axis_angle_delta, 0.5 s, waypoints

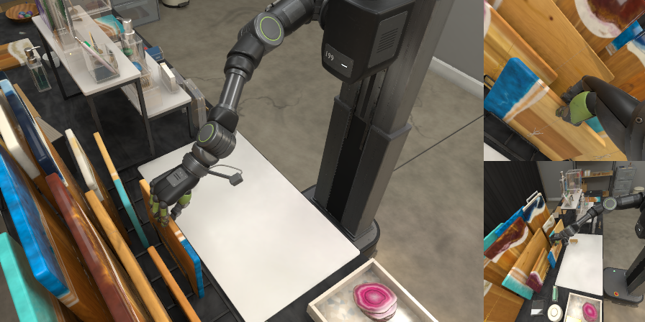R 701 89 189, 25 -1 -97, 97 4 25, 10, tips 16 36 112, 24 63 113, 7 61 115, -12 61 112, -28 57 99. Camera 884 635 961, -40 -56 -72, -82 57 1

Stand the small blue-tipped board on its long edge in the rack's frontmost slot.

position: 1.0 0.0 0.0; rotation: -0.01 -1.00 0.00 1.1; gripper: 0.0; thumb: 0.4 2.9 -1.5; index: -0.1 -1.2 -0.3; middle: -0.1 -0.9 -0.4; ring: 0.1 -0.6 -0.2; little: 0.0 0.1 0.0
